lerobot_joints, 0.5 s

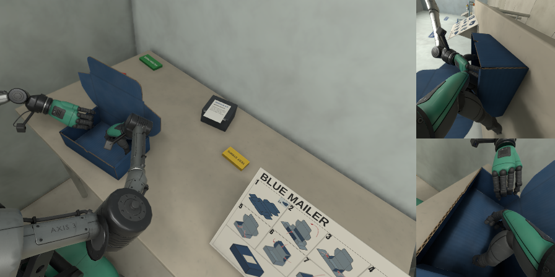R joints 51 26 -67 71 86 -56 -56, 482 -24 16, -3 1 -100, 9 100 0, 80, tips 15 0 124, 21 93 125, 5 97 124, -13 95 122, -27 93 108. L joints 9 38 -28 100 77 -35 -103, 489 125 51, 71 -14 -69, 8 99 -11, 49, tips 16 13 123, 22 -58 125, 5 -45 114, -10 -44 110, -28 -59 109. Torso joints 319. Base. Camera 136 -512 775, 59 25 -76, 52 -84 13
{"right_j1.pos": 51.1, "right_j2.pos": 25.6, "right_j3.pos": -67.3, "right_j4.pos": 70.9, "right_j5.pos": 86.0, "right_j6.pos": -56.4, "right_j7.pos": -55.8, "right_grip.pos": 83, "right_thumb_x.pos": 14.8, "right_thumb_y.pos": 0.3, "right_thumb_z.pos": 124.2, "right_index_x.pos": 21.1, "right_index_y.pos": 93.2, "right_index_z.pos": 125.4, "right_middle_x.pos": 4.7, "right_middle_y.pos": 96.8, "right_middle_z.pos": 123.8, "right_ring_x.pos": -12.6, "right_ring_y.pos": 94.7, "right_ring_z.pos": 121.7, "right_little_x.pos": -27.3, "right_little_y.pos": 93.0, "right_little_z.pos": 107.8, "left_j1.pos": 8.9, "left_j2.pos": 38.5, "left_j3.pos": -27.8, "left_j4.pos": 100.2, "left_j5.pos": 77.3, "left_j6.pos": -35.4, "left_j7.pos": -102.8, "left_grip.pos": 51, "left_thumb_x.pos": 16.1, "left_thumb_y.pos": 12.9, "left_thumb_z.pos": 122.5, "left_index_x.pos": 21.8, "left_index_y.pos": -58.3, "left_index_z.pos": 125.3, "left_middle_x.pos": 5.0, "left_middle_y.pos": -44.7, "left_middle_z.pos": 113.7, "left_ring_x.pos": -10.4, "left_ring_y.pos": -43.7, "left_ring_z.pos": 110.0, "left_little_x.pos": -28.0, "left_little_y.pos": -59.4, "left_little_z.pos": 109.0, "t1.pos": 318.6, "forward.pos": 0.0, "left.pos": 0.0, "turn_left.pos": 0.0}

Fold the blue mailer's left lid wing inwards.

{"right_j1.pos": 50.3, "right_j2.pos": 24.5, "right_j3.pos": -67.6, "right_j4.pos": 67.6, "right_j5.pos": 86.5, "right_j6.pos": -56.2, "right_j7.pos": -58.1, "right_grip.pos": 82, "right_thumb_x.pos": 15.2, "right_thumb_y.pos": -0.2, "right_thumb_z.pos": 124.4, "right_index_x.pos": 21.1, "right_index_y.pos": 93.4, "right_index_z.pos": 125.4, "right_middle_x.pos": 3.6, "right_middle_y.pos": 93.4, "right_middle_z.pos": 125.7, "right_ring_x.pos": -12.7, "right_ring_y.pos": 95.0, "right_ring_z.pos": 121.2, "right_little_x.pos": -27.8, "right_little_y.pos": 96.1, "right_little_z.pos": 107.0, "left_j1.pos": 13.4, "left_j2.pos": 41.6, "left_j3.pos": -26.3, "left_j4.pos": 109.7, "left_j5.pos": 64.1, "left_j6.pos": -48.5, "left_j7.pos": -70.5, "left_grip.pos": 93, "left_thumb_x.pos": 14.8, "left_thumb_y.pos": 12.9, "left_thumb_z.pos": 122.4, "left_index_x.pos": 20.9, "left_index_y.pos": -94.7, "left_index_z.pos": 125.5, "left_middle_x.pos": 4.0, "left_middle_y.pos": -88.8, "left_middle_z.pos": 124.8, "left_ring_x.pos": -11.4, "left_ring_y.pos": -86.7, "left_ring_z.pos": 121.5, "left_little_x.pos": -29.5, "left_little_y.pos": -95.1, "left_little_z.pos": 107.4, "t1.pos": 318.1, "forward.pos": 0.0, "left.pos": -0.2, "turn_left.pos": 0.0}
